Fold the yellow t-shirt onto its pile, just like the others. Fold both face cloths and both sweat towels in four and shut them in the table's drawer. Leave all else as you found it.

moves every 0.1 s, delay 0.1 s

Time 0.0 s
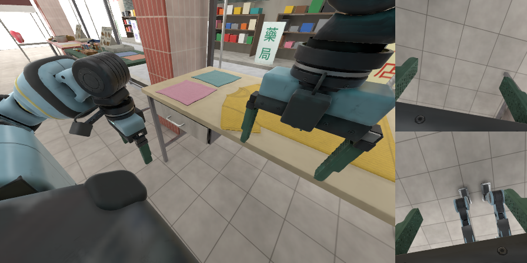C540 R534547288501600500575499434110e584505230 L456576318501600500425500566110e383548318 E541540

hold
E492499
E471498
E441496
E409494
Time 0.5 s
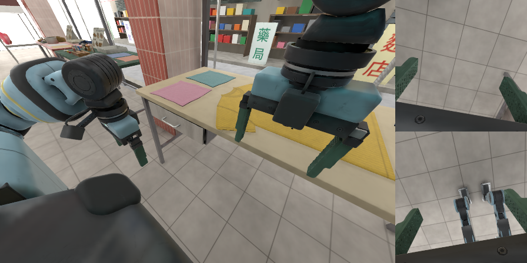C540 R528547291501600500581499442110e583505239 L447576313501600500418500558110e374548305 E535540

E381492
E361491
E350490
E349490
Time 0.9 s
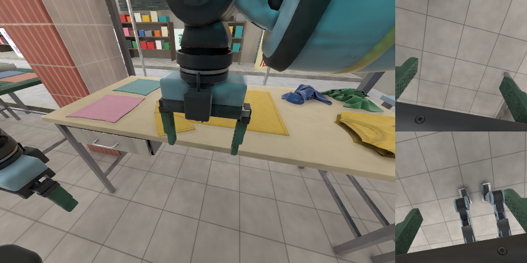C537 R490548296501600500600499494110e565506281 L410577272500600501400500506110e353549227 E503538

E358490
E378491
E406493
E441496
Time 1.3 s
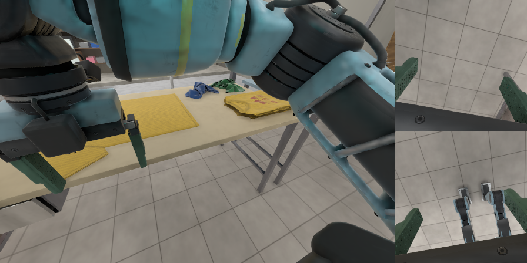C535 R456548280500600500588499548110e527506308 L401578217500600501413500451110e377549148 E471535

hold
hold
hold
hold
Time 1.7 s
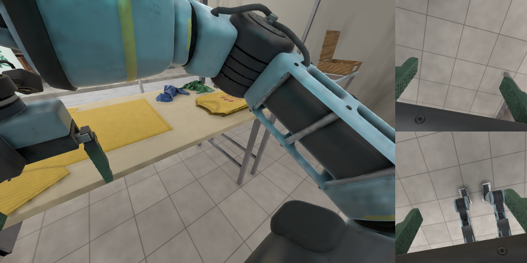C535 R451549276500600500582499557110e519507310 L403578207500600501418500443110e385550136 E465535

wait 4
R501500500499500500500
R502500500498499500500
R503501501496498501500e503508507
R503501501495498501500
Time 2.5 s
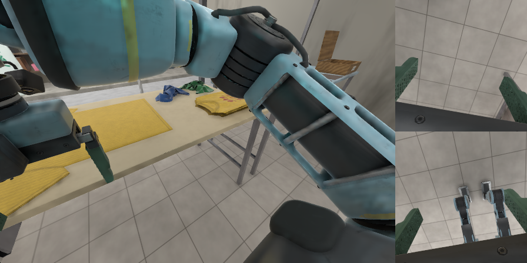C535 R451549276500600497581502558110e520508312 L403578207500600501418500443110e386550136 E465535

R505501502494498502500e505513511
R506500502493498502500e507518514
R508501503492497502500e508521515
R509501505491497503500e511522516
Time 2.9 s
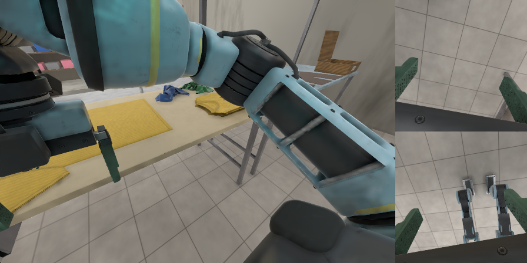C535 R454549276497599487579510560110e523515317 L403578207500600501418500443110e386550136 E465535

R510501507490497504500e514524517
R512501509490497504500e515528517
R513502511489498505500e516531517
R515503513489499505500e519534516
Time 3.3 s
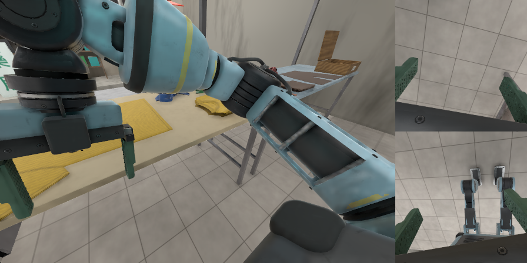C535 R458549279492596474576523561110e527523323 L403578207500600501418501443110e386549136 E465535

R517504516489499506500e522536515
R519505518489500507500e527537514
R521507520490501507500e528537511
R524508522491501507500e530537508
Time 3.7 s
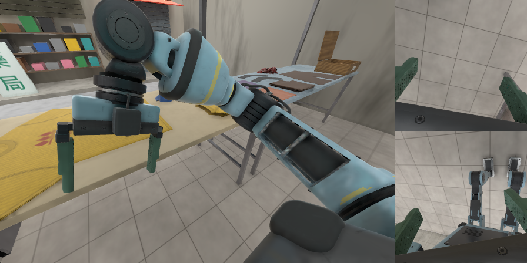C535 R466551287483589458572540556110e538539329 L403578207500600501418501443110e386550136 E465535

R526510523492502506500e534538506
R529512525493504506500e537538503
R531514525494505506500e539537499
R534516525496505506500e542533496
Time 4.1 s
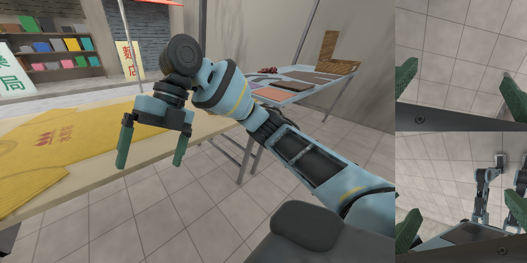C535 R478555297472581449570554547110e553556332 L403578207500600501418501443110e386550136 E465535

R536517524497506505500e544530493
R538517522499507504500e545526490
R540518520501507502500e545522487
R541518517502507501500e545517485
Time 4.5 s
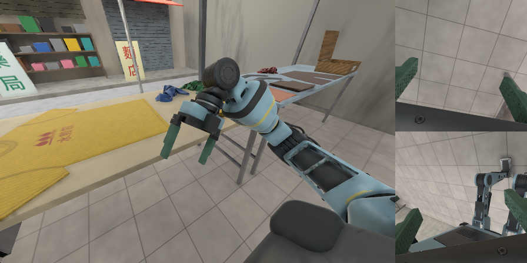C535 R496564308459577451570561538110e577572327 L403578207500600501418501443110e386550136 E465535

R542518515503507500500e545513483
R542517512505507498500e544508482
R541515509506506496500e541502482
R540513507507505495500e539497481
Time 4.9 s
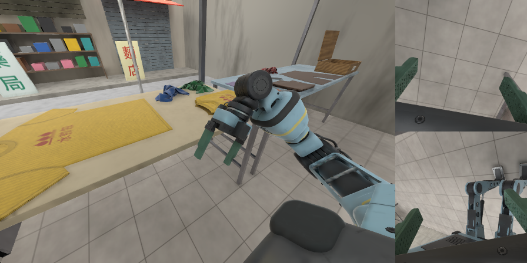C535 R512570313456580459574558534110e592575321 L403578207500600501418501443110e386550136 E465535

R539511505508503494500e536493482
R538509502508502493500e535490482
R535507501508502492500
R532505499508501492500
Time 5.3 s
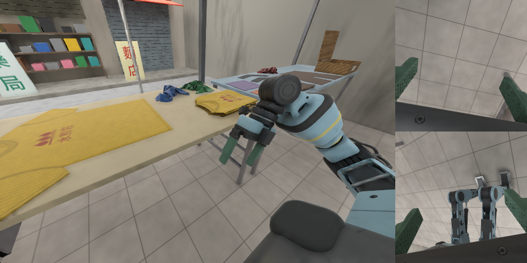C535 R531575315462589473581546537110e612571311 L403578207500600501418501443110e386550136 E465535

R529504498509500491500e524480486
R526502497509498490500e521478489
R524501497508498490500e518478490
R521500497507497491500e515479491
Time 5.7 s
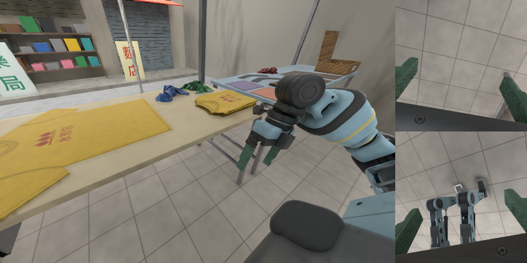C535 R542576314474595483585531542110e619564307 L403578207500600501418501443110e386550136 E465535

R518499497507496491500e512477493
R515498496506496492500e508479495
R512498496506496492500e507479496
R511499497505496493500e505481496
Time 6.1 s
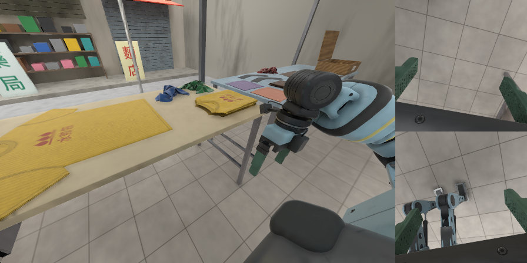C535 R550576312488599493586514550110e625553303 L403578207500600501418500443110e386549136 E465535

R509498497504496494500e502484498
R507499497503497494500e503487499
R505499498503497495500
R504499499503497496500
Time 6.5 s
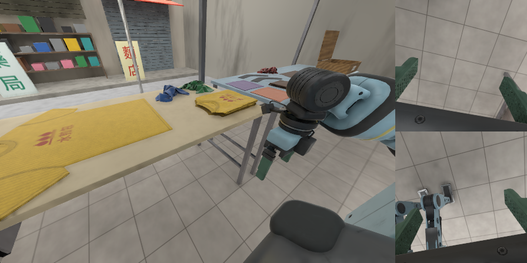C535 R553576311496600497584505554110e626549302 L403578207500600501418500443110e386550136 E465535

R503499499502498497500
R502499499501499498500
hold
hold
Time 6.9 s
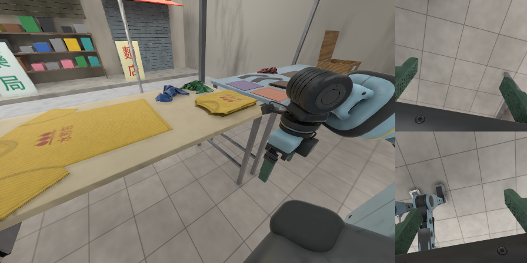C535 R554575311500600500582500557110e626545302 L403578207500600501418500443110e386550136 E465535

hold
R500499500 L500499500
R500495500e501496499 L500495500e500495500
R500490500e501489498 L500490500e500490498
R500486500e502483498 L500486500e502483498
R500482500e502477497 L500482500e502477497
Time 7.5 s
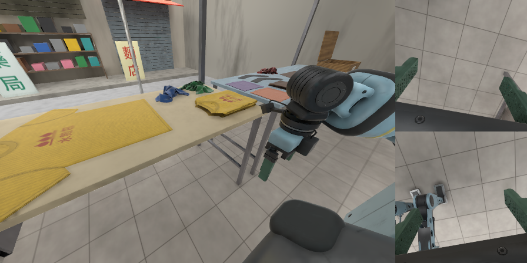C535 R554574311500600500583500557110e626543302 L403577207500600501418501443110e385547136 E465535

R500477500501500500500e502472496 L500477500e502472497
R500474500e503467495 L500474500e502469497
R500472500e502466496 L500472500e503466496
R499477500e501470497 L500477500501500500500e502472497
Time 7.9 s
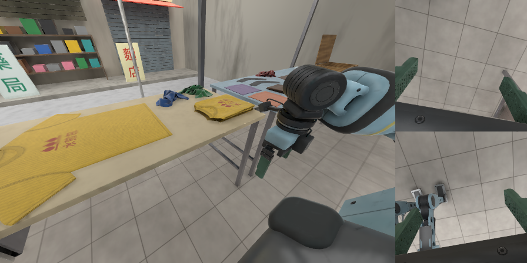C535 R552574314500600501583500556110e626539303 L401577210500600501418500443110e385544138 E465535

R499478500e501471497 L501479501e502474498
R500478500e502472495 L500478500e502472498
R500478500500500501500e503471495 L500477500e502470498
R500478500e502471495 L500478500e503470497
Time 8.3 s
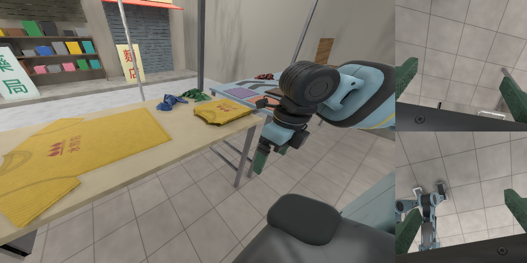C535 R551573315500600501583500557110e625538304 L400576211500600501418501443110e384543138 E465535

R500479500e502471496 L500480500e502472497
R500477500e501468496 L500477500e503469498
R500476500e501466495 L500476500e503466497
R500477500501500500500e501466494 L500476500500500501500e504465497
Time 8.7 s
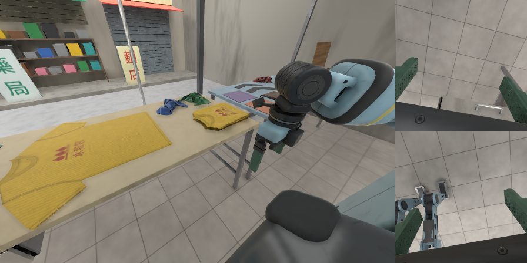C535 R549573318499600501582500557110e624532304 L398576214500600502418501443110e384537139 E465535

R500481500e501471495 L500481500e503471497
R500481500e501470495 L500481500e504471497
R500481500e501469494 L500481500e505468496
R500482500e501470494 L501482500e505468496
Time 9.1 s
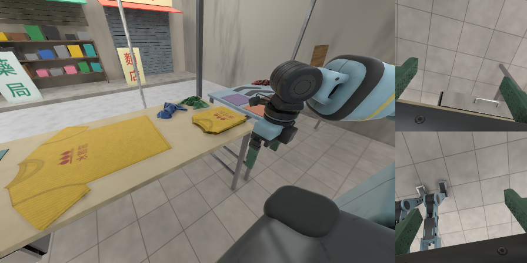C535 R547574321499600501582500557110e622527304 L396576217499600502418500443110e384532141 E465535

R500483500e501471495 L501483500e505470497
R500481500e501468494 L500481500e506467496
R500480500e500466493 L500481500e507464496
R500483500e500468494 L500483500e506466497
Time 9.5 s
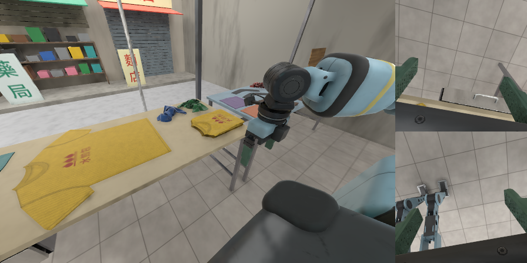C535 R545575324499600501583500557110e620523305 L394577220499600502418500443110e384527143 E465535

R500483500e500465493 L500483500e507463498
R500482500e498462492 L500482501e508459499
R500484500e497463493 L500485501e508461500
R499489500e496465495 L500489501500500499500e507464502
